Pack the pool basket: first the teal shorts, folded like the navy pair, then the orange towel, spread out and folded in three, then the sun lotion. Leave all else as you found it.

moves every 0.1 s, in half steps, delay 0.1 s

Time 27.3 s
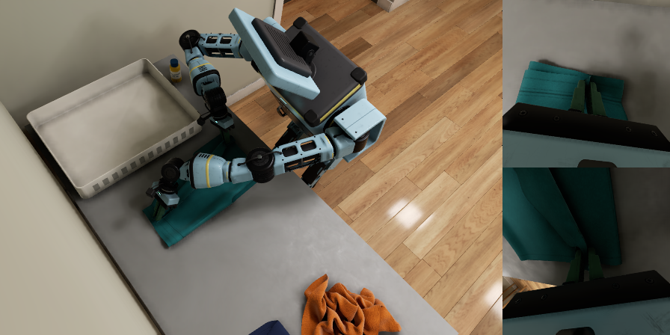C558 R495839494521594474439533572017e456786581 L432837403467582452437518575014e526778426

R491496508522500517514 L490496510510500510516
R490496510521500518500 L488496513510500510500
R488496513520500517508 L488496513510500510508
R484496518521500516500 L486496519513500510500
R482496521519500514504 L482496524514500511504
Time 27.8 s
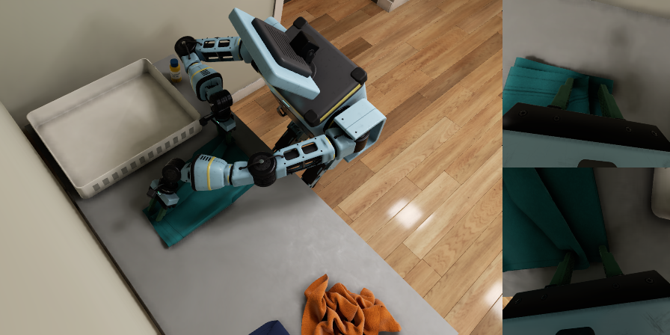C558 R493838498506600493436509576046e452785570 L429837406460583461435505576046e527778422

R481498526516500515500 L477498527515500514500
R478498529515500514500 L475498529516500515500
R477496527513500510500 L475496529520500517500
R477496527511500508500 L475494529521500518500
R477498527510500507500 L477494527521500516500
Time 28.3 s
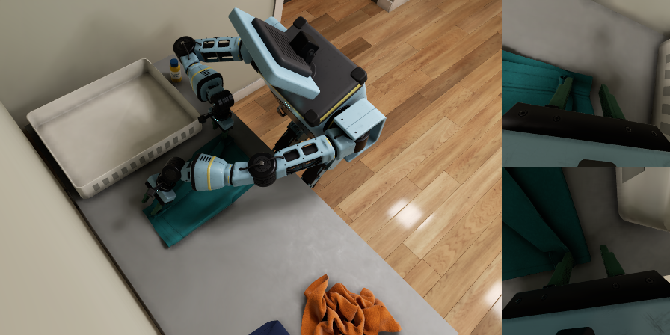C558 R487837505494600507436490576050e451783567 L423836414448582474436484575050e528779422

R478498526508500506500 L477494527519500514500
R479496524506500505500 L479492524516502515500
R482492521 L482488521516502515500
R487482518502500501500 L485478516515500514500
R489470514502498501503e498474516 L490468513511498508503
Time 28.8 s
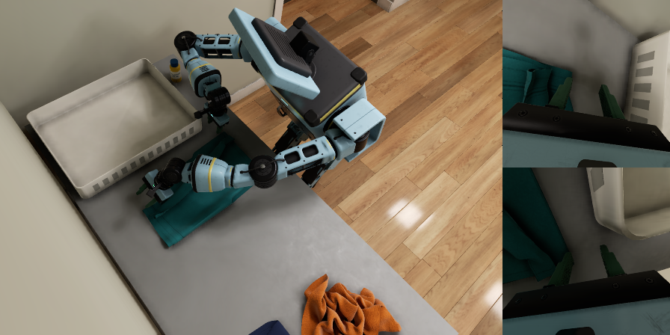C558 R481836511489599513436483575050e452781572 L418833420437577488440463571050e528780421

R492464501501490498500 L505468506510492497500
R491462488500482497506 L522474501510484487504
R492462484501476496500 L528478499508482483500
R490464483501474496503 L531480499509482482503
R492470481501476496500 L533482500509482482500
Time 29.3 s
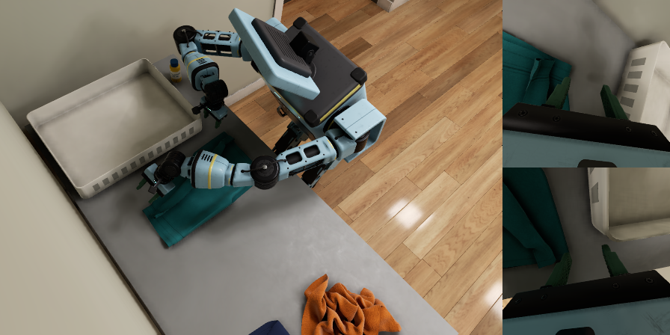C558 R479826510490599512425484565059e451774573 L421826422444582488430461560059e529777418

R492476481501478496500 L533486500509482482500
R494486488500486497500 L520492500506488489500
hold
hold
L500500500
hold
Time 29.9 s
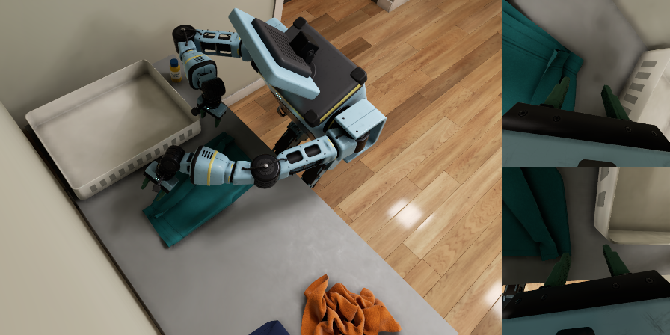C558 R477822507491599510417487555059e450772571 L427823421454588487420466550059e529773417

R500500500500498500503 L504500498501500498500
R502498494498494499500 L518498493505496496500
R505494486497490498500 L532496487510490497503
R507492480497486498500 L543496480512488497500
R508494479496484495506 L548496479515486494500
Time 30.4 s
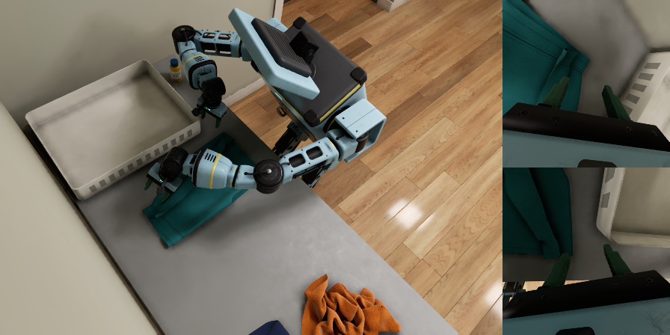C558 R478821505492599508414489550062e450772570 L432822420456589489418465545062e531774412

R508494479496484495500 L550496480516484492500
R508496476494484495504 L552496484516484492504
R509496472494482495500 L556496482518484493500
R509496469495480494504 L557496481518482493503e539516455
R508496466495480494500 L558498483519480492500
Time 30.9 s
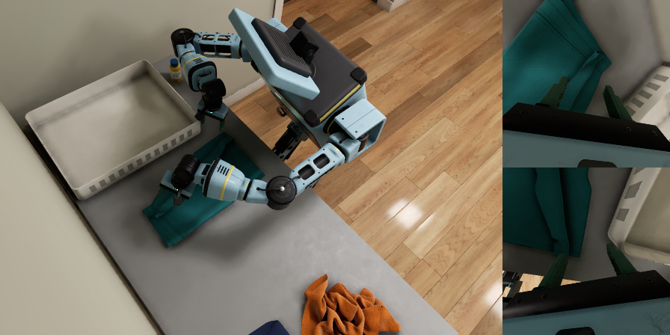C558 R480819498496600503407495536076e449772566 L446821414463593497410465526069e541775398

R507498465494480495505 L560500487520480490500
R506498462492478494500e498498476 L558498489522480491500
R507498458493476492505 L559500492522478491505
R507500455493476492500 L557500498522478491500
R505502454492474494504 L555500504523478490500
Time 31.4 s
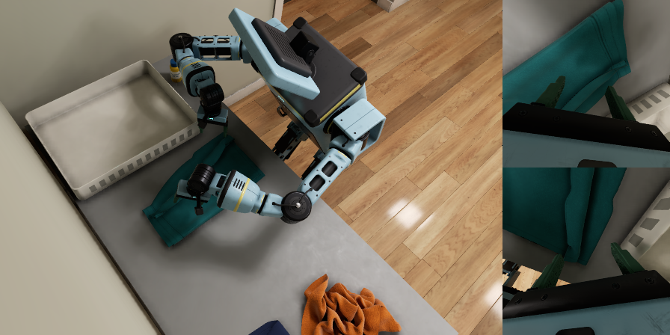C558 R482819487502600497401503515086e448773559 L463821411470595508405470501074e552779387

R503502447492470497500 L551502509522476491500
R500504437493466500504 L549502515520476493504
R494508428492466501500 L551508519520476493500
R492512421492464501505 L553512523520474493500
R490516417492464501500 L553518525519474494500
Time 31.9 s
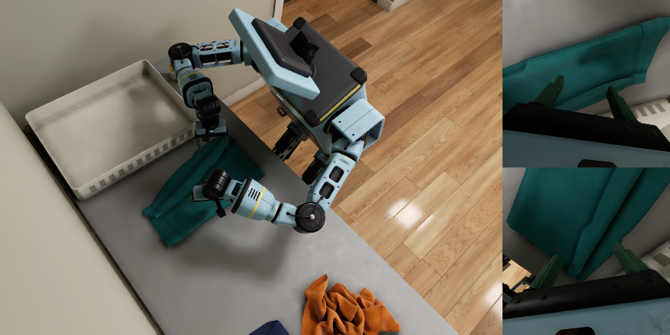C558 R482820470506599491401505485099e448775547 L477822415473594521406479473078e563784381

R487518418492466501504 L552520527519474494503
R486520422490466500500e510504447 L549522527518474493500
R489522429490466500504 L545524527518476493500
R492522441492466501500 L537524521518476493500
R493522452493468500503 L530524517516476495503
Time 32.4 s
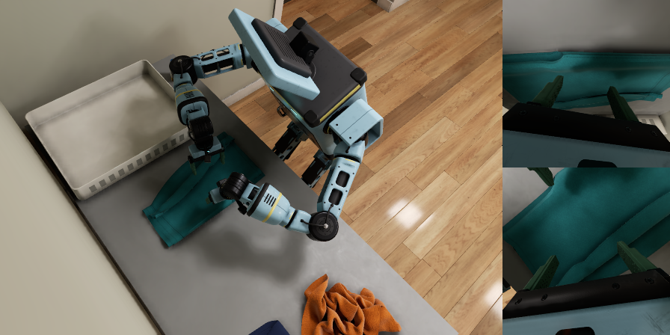C558 R479826449510598486412503453107e451777532 L490828422472591530415491449081e575791377

R497522468493470500500 L518524513515478496500
R500522480494476501500 L510522507514482495500
R502522491496486502500 L503522502
R501524496 L499522502503498500500
R502526497 L499522502
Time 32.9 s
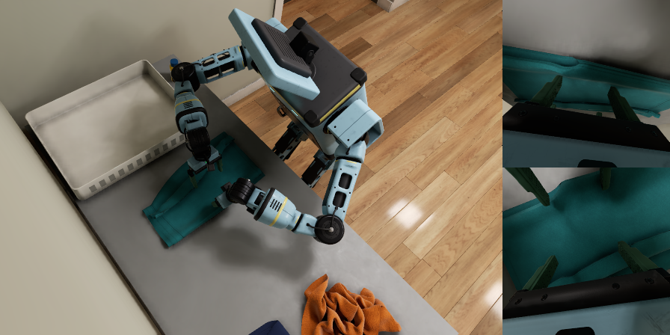C558 R479832443513598484424500435110e453781526 L494834424470588536424500436084e582797377

R502526497 L499520502
R501526498 L499518502
R500526500 L499518502
R502524501 L498518503
R503520500 L498516503
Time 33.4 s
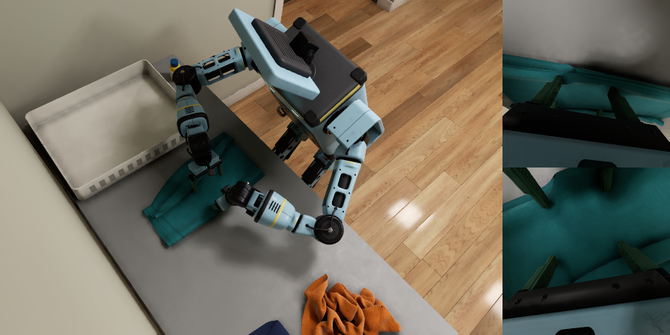C558 R479838442513598484424500435110e454785526 L493839425470588536423500436084e582799378

R500512500 L499510502
hold
hold
hold
R492502507502500501500
R486502515503500502500 L500508500
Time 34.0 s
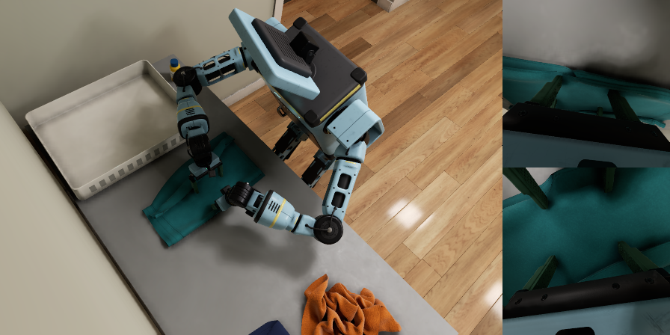C558 R479841442513598484424500435110e455786526 L493840425470588536423500436084e582800379

R483502520505500504500
R480502523506500505500
R476502525506500505500e492486517
R474500528506500505500
R474502531508500506500
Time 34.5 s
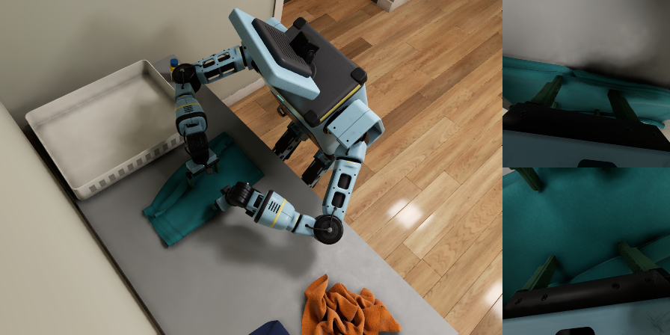C558 R475841448510599488424500435110e453784530 L493840425469588536423500436084e582800379

R474502531508500506500
R471500531507500508500
R470502533507500508500
R473502532508500506500
R473502532506500505500
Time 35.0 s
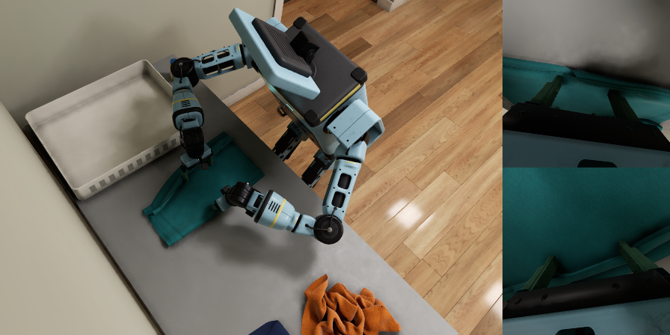C558 R468841456504600495424500435110e451782535 L493840425469588536423500436084e582800379

R474502531506500505500
R475502529508500506500
R476502525506500505500
R479502522506500505500
R480502523506500505500
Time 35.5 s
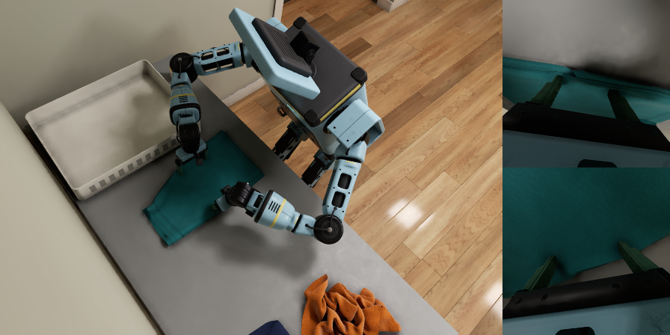C558 R461841464499600501424500435110e450781540 L493840425469588536423500436084e582800379

R484502518505500504500
R490502510
hold
hold
hold
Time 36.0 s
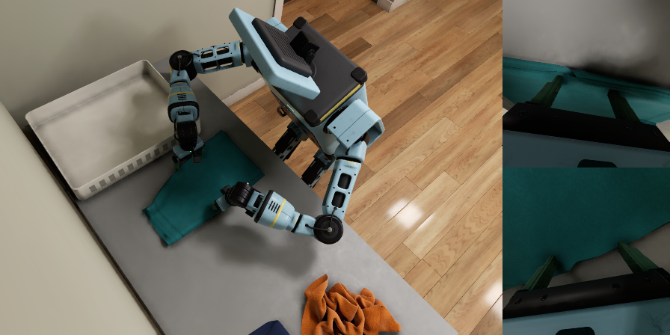C558 R458841468497600504424500436110e450780542 L493840425469588536423500436084e582800379

R501490498498500499493e497488500
R502482497497500498490
R504482491497500498490
R508490486497500498490
R509500484497500498491
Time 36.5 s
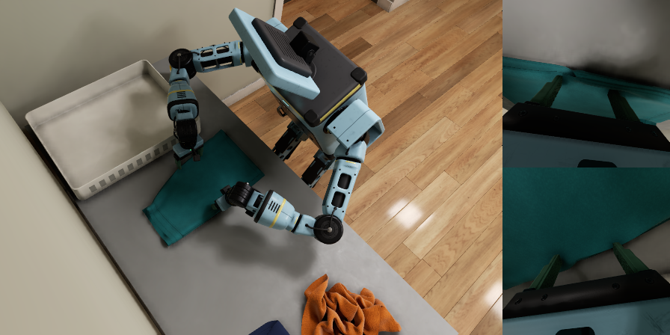C558 R459838467498600502424500436090e449778542 L493840425469588536423500436084e582800379

R507510488497500498500
R503516492
R501520496
R498516499
R500510500
